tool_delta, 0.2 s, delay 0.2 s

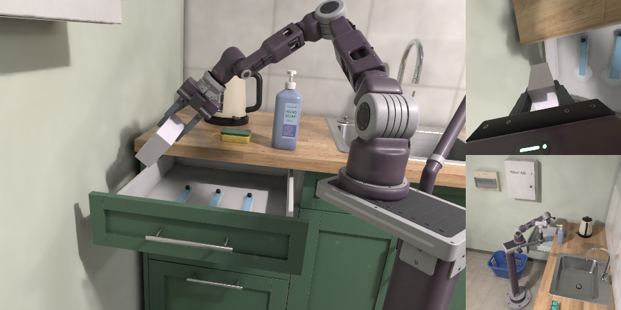R -157 258 929, -64 77 4, 77 64 0, 49. Camera 486, 2 33 94, 100 -6 0

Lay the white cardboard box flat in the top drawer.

R447540536511476511494
